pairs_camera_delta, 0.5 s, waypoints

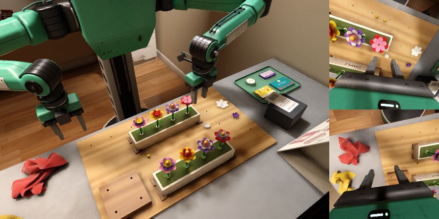R -290 68 670, 5 71 71, 87 -38 32, 60. L 133 -46 819, 4 71 71, 80 -45 40, 40. Base. Camera 709, -5 -71 -70

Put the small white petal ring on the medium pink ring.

R: position x=+1 y=+0 z=+0 grip=+1 | L: position x=+47 y=+72 z=+45 rotation rx=-0.6 ry=-10.2 rz=-10.1 | base forward=+0 left=+0 turn_left=+0.0
